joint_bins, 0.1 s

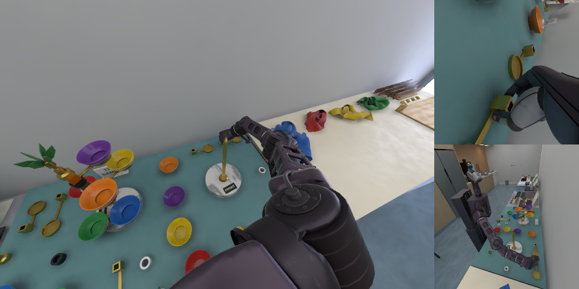R joints 41 49 -48 40 115 -53 -126, 540 -417 17, 44 -18 -88, 27 96 -7, 9, tips 13 24 104, 13 54 105, 5 37 55, -8 34 49, -18 34 44. Torso joints 673. Base. Head -37 49. Camera 113 -50 650, 52 -39 -76, -60 -80 0

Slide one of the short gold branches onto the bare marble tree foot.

128 132 127 136 127 129 134 0 128 128 128 128 128 128 128 128 128 128 128 128 128 128 128 128 128 128 128 128 128
